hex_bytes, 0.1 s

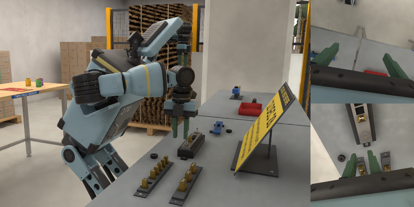R 92 303 958, 1 100 0, 93 -1 -36, 27. L 160 104 1652, 0 100 0, 35 0 94, 110. Base. Camera 393, 0 20 98, 100 -1 0

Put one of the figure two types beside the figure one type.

6F07C5808800800800C13800800800800800800000800800800
